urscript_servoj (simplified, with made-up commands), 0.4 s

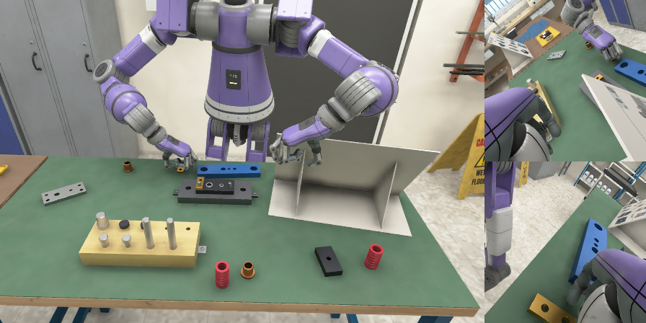R joints 31 52 -48 114 80 -66 -62, 279 -128 6, 0 0 -100, -21 98 0, 17, tips 17 24 107, 17 70 108, 6 43 74, -10 40 66. L joints 67 55 -45 89 101 -85 -58, 459 240 198, 0 0 -100, -9 100 0, 35, tips 15 -13 110, 15 -81 111, 7 -44 75, -10 -41 66. Torso joints 518. Base. Camera 1127 222 632, -83 -14 -55, -18 98 3
right: servoj([0.5483, 0.9092, -0.8430, 1.9965, 1.3995, -1.1499, -1.0891])
right: rq_move(209)
right: set_thumb([0.017, 0.024, 0.107])
right: set_index([0.017, 0.070, 0.108])
right: set_middle([0.006, 0.043, 0.074])
right: set_ring([-0.010, 0.040, 0.066])
left: servoj([1.1711, 0.9513, -0.7828, 1.5536, 1.7681, -1.4800, -1.0181])
left: rq_move(163)
left: set_thumb([0.015, -0.013, 0.110])
left: set_index([0.015, -0.081, 0.111])
left: set_middle([0.007, -0.044, 0.075])
left: set_ring([-0.010, -0.041, 0.066])
set_torso([0.518])
set_base([0.000, 0.000, 0.0000])

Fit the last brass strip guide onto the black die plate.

right: servoj([0.5356, 0.8920, -0.8537, 1.9592, 1.3860, -1.1322, -1.1187])
right: set_ring([-0.009, 0.040, 0.066])
left: servoj([1.1722, 0.9497, -0.7832, 1.5510, 1.7677, -1.4809, -1.0190])
left: rq_move(162)
